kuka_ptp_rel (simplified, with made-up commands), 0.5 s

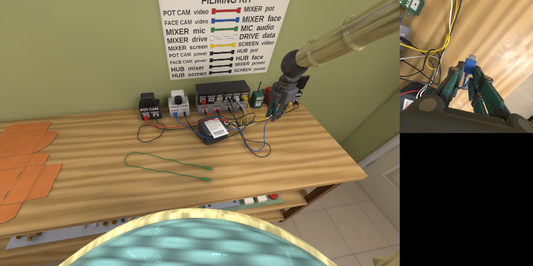R joints 147 24 11 112 -44 -43 88, 687 -299 159, 2 -4 -100, -85 -53 1, 20. Torso joints 693. Base. Head 3 48. Camera 129 3 640, 67 3 -75, 5 -100 0

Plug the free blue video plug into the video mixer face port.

PTP_REL {A1 -5.07, A2 -2.07, A3 13.03, A4 -7.80, A5 -0.56, A6 -8.50, A7 -20.03}
GRIP(0.0)
